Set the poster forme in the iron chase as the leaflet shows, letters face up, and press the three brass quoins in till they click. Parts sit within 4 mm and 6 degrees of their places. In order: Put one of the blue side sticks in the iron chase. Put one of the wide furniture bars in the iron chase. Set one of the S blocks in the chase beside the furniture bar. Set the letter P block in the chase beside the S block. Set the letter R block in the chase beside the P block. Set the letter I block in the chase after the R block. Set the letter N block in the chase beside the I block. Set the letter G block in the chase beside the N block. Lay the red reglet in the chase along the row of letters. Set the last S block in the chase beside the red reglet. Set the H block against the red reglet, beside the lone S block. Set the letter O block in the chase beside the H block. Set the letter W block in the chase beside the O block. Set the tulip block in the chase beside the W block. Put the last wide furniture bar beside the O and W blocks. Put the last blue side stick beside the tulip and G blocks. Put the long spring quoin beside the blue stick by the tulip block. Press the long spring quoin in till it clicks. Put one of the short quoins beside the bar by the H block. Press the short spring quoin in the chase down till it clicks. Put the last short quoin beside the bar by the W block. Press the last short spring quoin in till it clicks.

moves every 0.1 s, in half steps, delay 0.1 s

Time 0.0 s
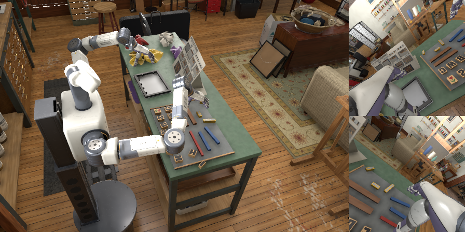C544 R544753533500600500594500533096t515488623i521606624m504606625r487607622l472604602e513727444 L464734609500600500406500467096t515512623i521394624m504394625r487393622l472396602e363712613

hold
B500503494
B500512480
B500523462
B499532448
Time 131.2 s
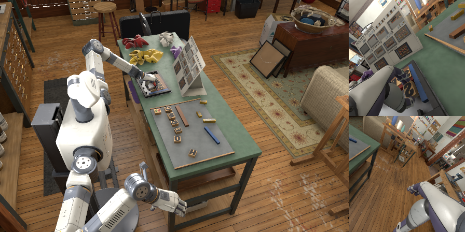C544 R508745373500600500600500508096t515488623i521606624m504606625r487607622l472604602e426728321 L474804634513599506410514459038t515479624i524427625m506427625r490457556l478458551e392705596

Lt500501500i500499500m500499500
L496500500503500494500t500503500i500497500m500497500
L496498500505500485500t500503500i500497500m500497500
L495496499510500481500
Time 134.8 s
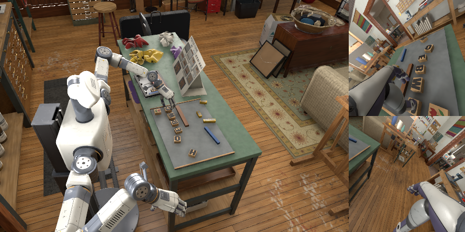C544 R507745373500600500600500508096t515488623i521606624m504606625r487607622l472604602e426729321 L506791567511599491424515563051t515486624i524421626m507420625r490460566l479461559e409731603

L559500378505558504500
L559500375505558504500
L558500374506560503500
L558500369506562503500
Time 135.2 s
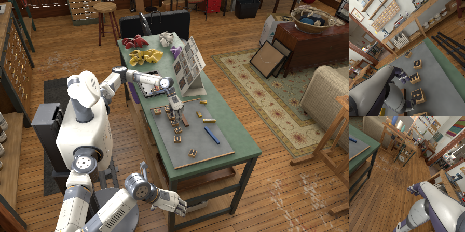C544 R507745373500600500600500508096t515488623i521606624m504606625r487607622l472604602e426729321 L518791542505599491455510589051t515486624i524421626m507420625r490460566l479461559e436758595

L556500370506560503500
L558498369507560500500
L557498372507558500500
L556500373506558499500
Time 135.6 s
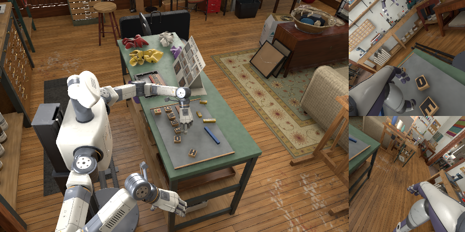C544 R508745373500600500600500508096t515488623i521606624m504606625r487607622l472604602e426729321 L530791516500600495496505600051t515486624i524421626m507420625r490460566l479461559e466765575

L555502376506558499500
L548506391506552499500
L538514413505540497500
L520526451503522498500
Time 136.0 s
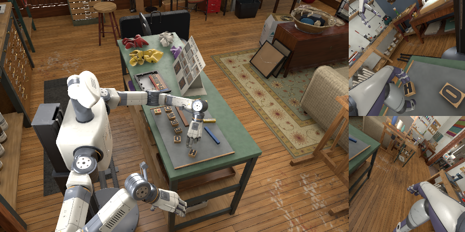C544 R508745373500600500600500508096t515488623i521606624m504606625r487607622l472604602e426729321 L540792493499600499533501594051t515486624i524421626m507420625r490460566l479461559e485761552

L508530482
L500522500
L501510502497500499500
hold
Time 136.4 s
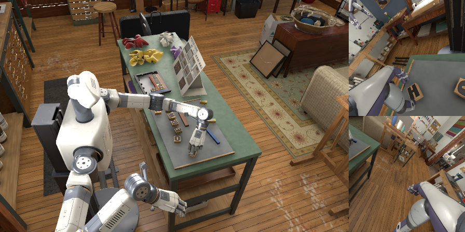C544 R508745373500600500600500508096t515488623i521606624m504606625r487607622l472604602e426729321 L542797489500600501539500592051t515486624i524421626m507420625r490460566l479461559e486761549

hold
L499500498
L500514500
L500528500502498499500t500495500i500505500m500505500
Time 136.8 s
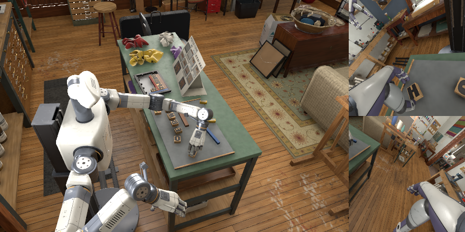C544 R508745373500600500600500508096t515488623i521606624m504606625r487607622l472604602e426729321 L542797489500600500539500592051t515486624i524421626m507420625r490460566l479461559e486762549

L500534500
L500528500t500495500i500505500m500505500
L500518500t500496500i500506500m500505500
Lt501500500i500506500m500505500
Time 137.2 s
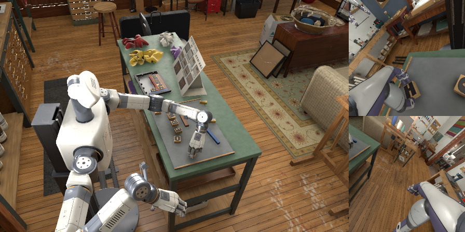C544 R508745373500600500600500508096t515488623i521606624m504606625r487607622l472604602e426729321 L542803489500600500538500592041t515481624i524426626m506425626r490460566l479461559e485764548

Lt500499500i500501500m500501500
Lt501492499i499502499m500502499r500500499l500500499
Lt501484497i499505498m500504498r500500497l500500497
Lt502481496i499508498m499507497
Lr500500497l501500497
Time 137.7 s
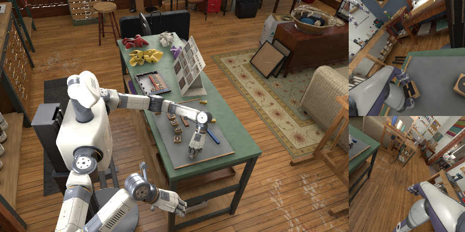C544 R508745373500600500600500508096t515488623i521606624m504606625r487607622l472604602e426729321 L542803489500600500538500592038t515480624i524427625m507427625r490460564l479461557e485764548

Lt501483497i499510499m500509498r500500497
Ll501499498
Lm500508498r500500497l500499498
hold
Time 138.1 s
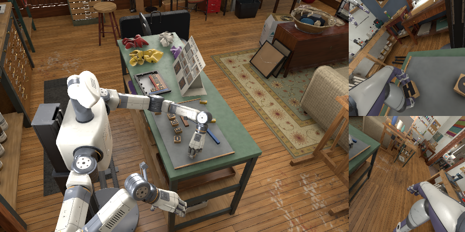C544 R507745373500600500600500508096t515488623i521606624m504606625r487607622l472604602e426729321 L542803489500600500538500592038t515480624i524428626m507428625r490460560l479460554e485764548

L500486500i499509498r500499497l500500498
L500462500
L492442518498492501500l500499498
L476438551498478501500
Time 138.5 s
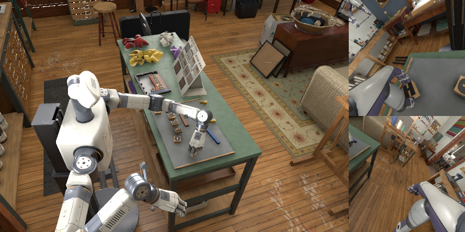C544 R508745373500600500600500508096t515488623i521606624m504606625r487607622l472604602e426729321 L542797489500600500537500593038t515480624i524428626m506428625r490459557l479460552e485762550

L461450588498462501500r500499499
L449474611497452499500
L442492624496446500500
L441500625497444502500r499499499l500499499
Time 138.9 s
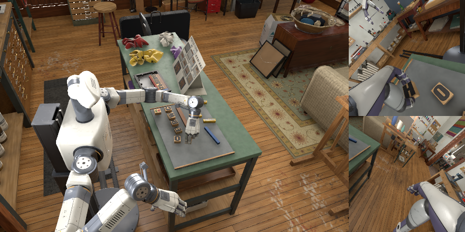C544 R508745373500600500600500508096t515488623i521606624m504606625r487607622l472604602e426729321 L532791510501600499507501600037t515480624i524428626m506428625r490459557l478459551e469763573

L442500624497444502500
L441500622496446500500
L442500624497446499500
L441500625497446499500
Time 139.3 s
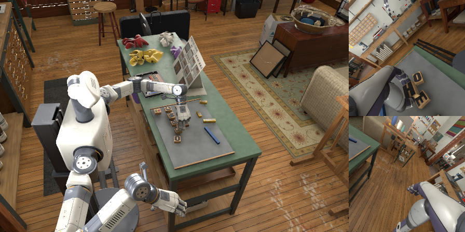C544 R508745373500600500600500508096t515488623i521606624m504606625r487607622l472604602e426729321 L521791535501600496468504595037t515480624i524428626m506428625r490458556l478458551e443758593

L442500624497446499500
L442500624497446499500
L441500622497446499500
L440498623497446499500
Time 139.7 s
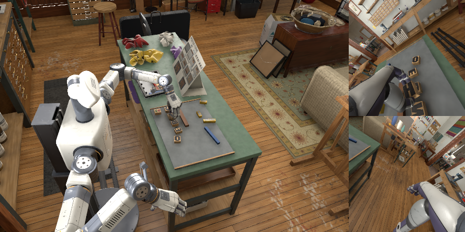C544 R508745373500600500600500508096t515488623i521606624m504606625r487607622l472604602e426729321 L509791559504600495436506576037t515480624i524428626m506428625r490458556l478458551e415739602

L441500625499444498500
L442500626499444498500
L442500624501446497500
L443500625500446496500e438432473
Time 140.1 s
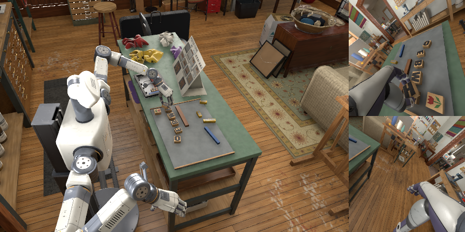C544 R507745373500600500600500508096t515488623i521606624m504606625r487607622l472604602e426729321 L497791585507600496412508546037t514480624i524428626m506428625r490458556l478458551e399712599

L442500624500446496500e444456475
L441500622499444498500e450470478
L441500622499444498500e460470479
L441500622501446497500e472478484
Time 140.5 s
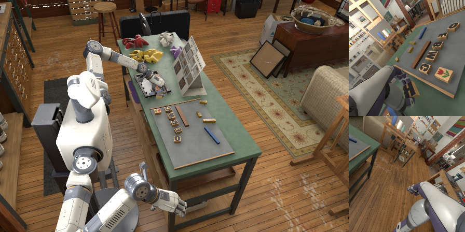C544 R507745373500600500600500508096t515488623i521606624m504606625r487607622l472604602e426729321 L486790610510599498401510509037t514480624i524428626m506428625r490458556l478458551e389705595

L441500622502446499500e478480485
L444500618502446499500e487482489
L449506611501450497500e500488496
L455516593503458498500e504496500
